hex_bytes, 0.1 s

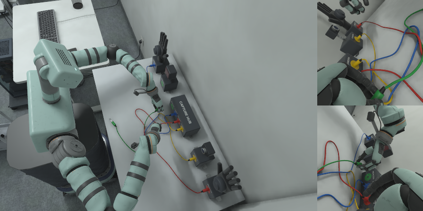R 71 930 376, 29 95 9, 14 -14 98, 23, tips 13 22 104, 18 57 105, 3 57 105. L 75 1009 558, 8 100 3, -66 3 75, 8, tips 14 -28 104, 18 -50 105, 4 -48 105. Base. Camera 1872, 7 86 50, 100 -8 0

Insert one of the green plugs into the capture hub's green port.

800800800800800800B888008008008008008008008008007B47F18287F882A941FFF800800800800800800800800800800800800
